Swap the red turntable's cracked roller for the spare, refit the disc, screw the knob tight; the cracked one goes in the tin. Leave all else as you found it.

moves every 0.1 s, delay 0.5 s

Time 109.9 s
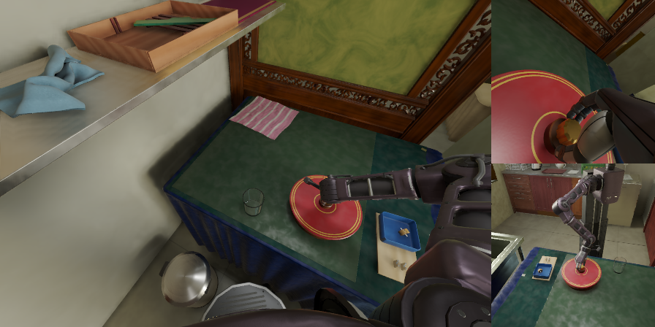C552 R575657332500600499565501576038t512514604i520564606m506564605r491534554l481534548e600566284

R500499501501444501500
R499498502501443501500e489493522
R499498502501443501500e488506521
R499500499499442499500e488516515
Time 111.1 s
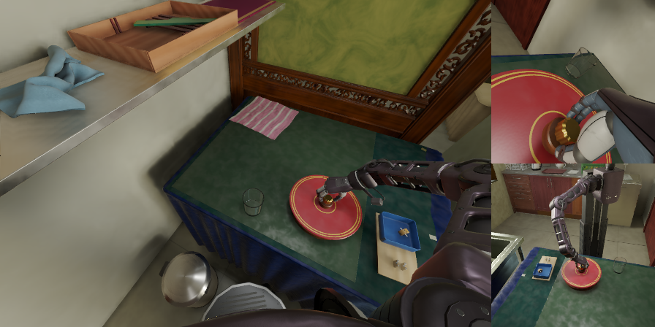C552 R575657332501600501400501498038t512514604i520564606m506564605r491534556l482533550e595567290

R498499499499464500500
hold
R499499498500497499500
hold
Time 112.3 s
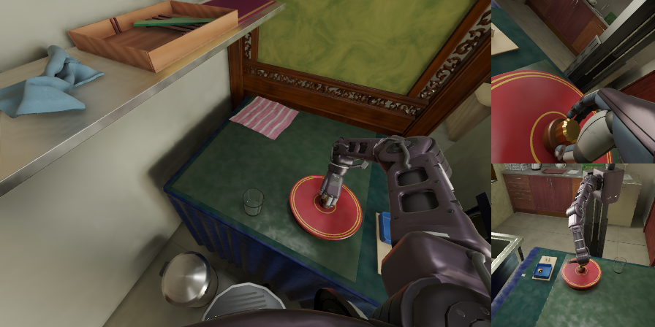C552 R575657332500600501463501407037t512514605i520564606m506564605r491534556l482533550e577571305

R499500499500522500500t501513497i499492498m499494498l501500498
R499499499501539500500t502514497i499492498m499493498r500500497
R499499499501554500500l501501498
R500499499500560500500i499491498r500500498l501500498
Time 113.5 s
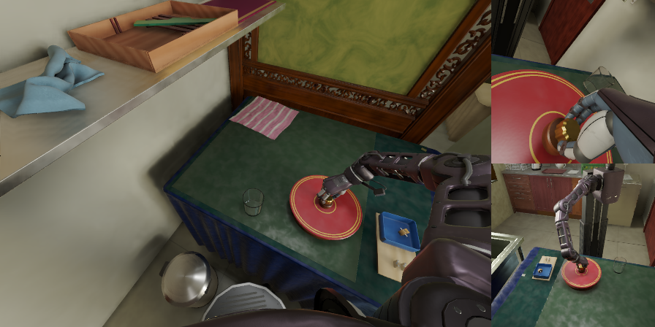C552 R575658332501600500400501503025t512520604i521558605m505557604r492533551l482533546e599566286

R498499500501561500500e500504499
R499499500499561499500e499515498
R499499499499561499500
R499500499499561500500
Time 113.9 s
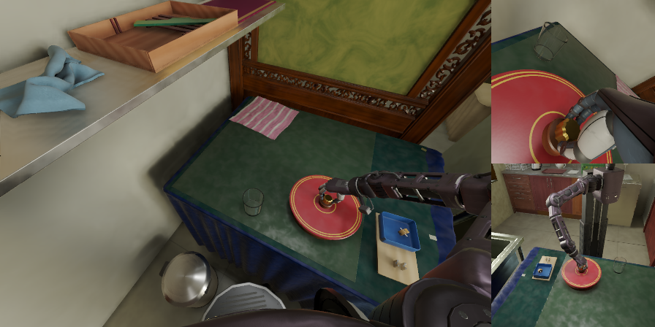C552 R575658332500600500443501582025t512519604i520557605m505557604r492534549l482533544e605560278

R498500500500561500500
R498500500500560499500
R498500500500561499500e474513531
R498500500499561499500e469505536
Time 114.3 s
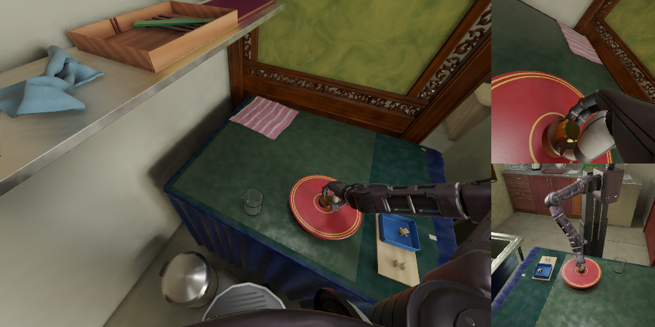C552 R575657332500600499520501598025t512519604i521557605m505557605r492534548l482534544e604564278

R498500500499561499500e465493540
R498499500500561499500e463489539
R498499501500549499500e471491528
R498499501500528500500
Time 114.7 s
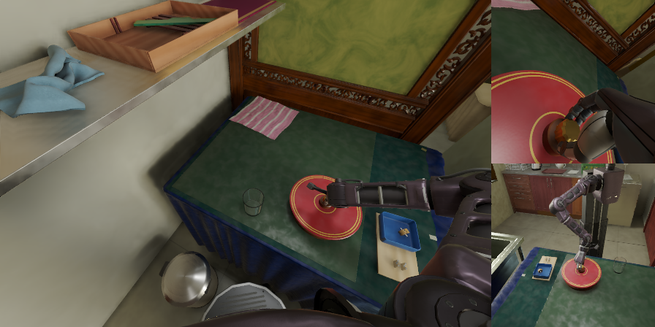C552 R575657332499600500579501561025t512520604i521557605m505557605r492534548l482534544e596570288

hold
hold
hold
hold
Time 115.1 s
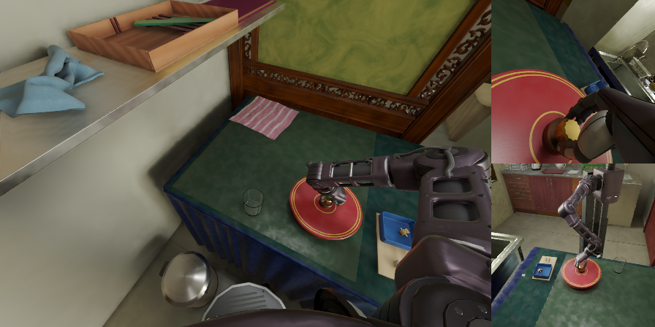C552 R575657332499600500598500478025t512520604i521557605m505557605r492534548l482534544e584567301

R499499500500498500500t503511497i498494498m500496499r500501500l500501499
R499499500500497500500t501504500i499498500m500499500l500501500
R499499500500496500500t500499500i500501500m500501500r500499500l500499500
R499499500501492499500t500497500i501503500m500503500r500499500l500499501
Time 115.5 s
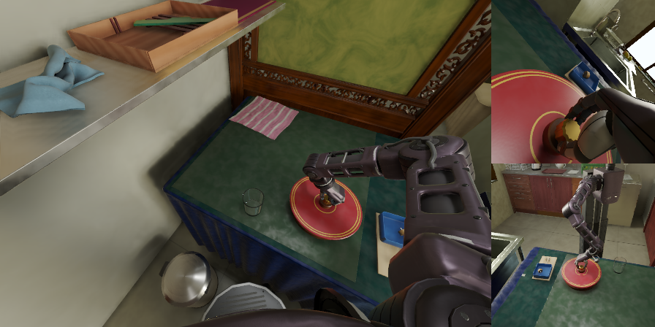C552 R575657332499600500595501470025t512520604i521558605m505557605r492534548l482534544e583567302

R499500500501475500500t500495500i501504500m500505500
R500500499500457500500e514490491
R499500498499446500500i500503500m500502500e521491484
R499500498500443500500r500500502l501499503e530501471
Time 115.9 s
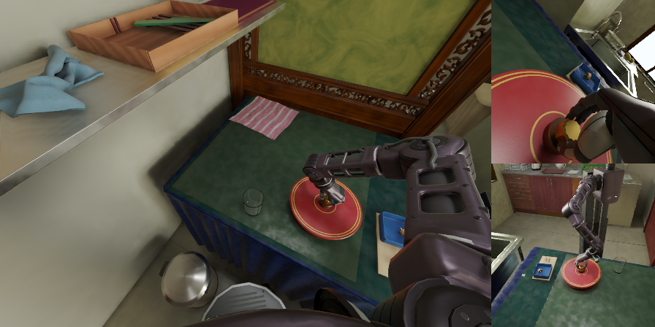C552 R575657332499600500596501474028t512519605i520560606m505559605r492534548l481534543e583567302

R498500498500444500500i499501500m500501500r500501504e537507459
R500499499501443500500t501500500r500500504e536509454
R500498500501443500500m501501500l500500501
R500499500501443500500r500500502l500500501
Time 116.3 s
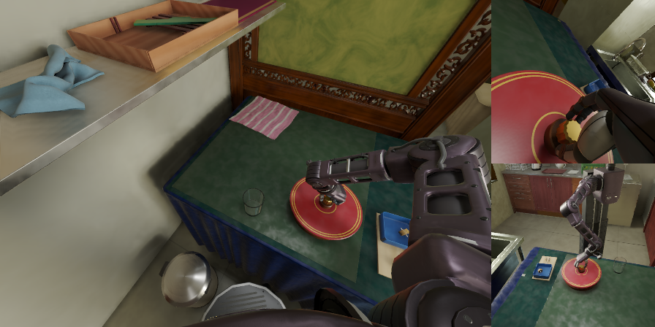C552 R575657332499600499596501529036t512515605i521564605m505563605r492534548l481534544e588564299

R499499500501443500500r500500502l500500501
R500499500500443501500l500500501
R500499500500442501500r500500502l500500501
R500500500500442501500l500500501
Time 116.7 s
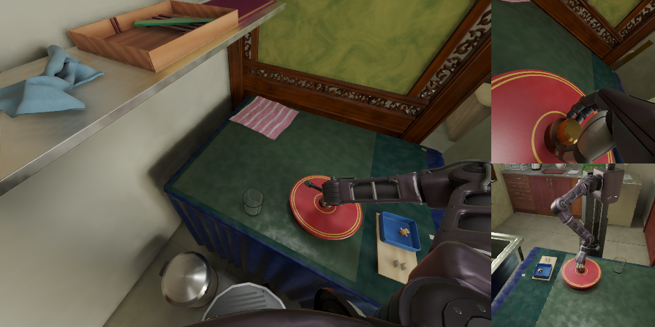C552 R575657332500600499557501582037t512514605i520564605m505564605r492534552l482533547e600566284

R500499500501443501500l500500501
R499498502501444500500l501500501e490495520
R499498501500444500500l501500501e489505518
R499500499499443499500e488517516
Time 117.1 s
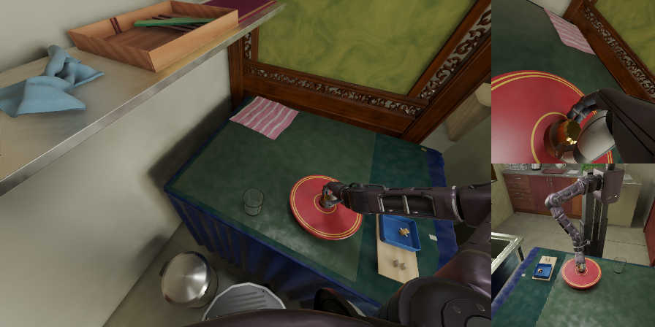C552 R575657332501600499484501599037t513514605i520564605m506564605r492534554l482533548e606563276

R500500498499443500500
R500500498499443500500
R498499499499443500500
R498499499499443500500
